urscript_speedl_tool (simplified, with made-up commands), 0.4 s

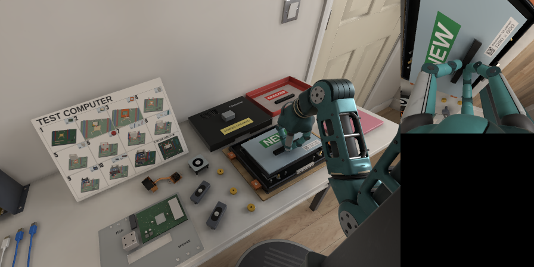R 232 491 438, 2 100 0, 44 -1 -90, 5, tips 0 -21 151, 5 3 150, -5 3 151. Base. Camera 559, -9 67 74, 99 13 0

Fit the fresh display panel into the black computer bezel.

speedl(in_tool([-0.002, -0.002, 0.003, 0.00, 0.00, 0.00]), a=5)
rq_move(189)
set_thumb([0.000, 0.000, 0.000])
set_index([0.000, 0.000, 0.000])
set_middle([0.000, 0.000, 0.000])
set_base([0.000, 0.000, 0.000])
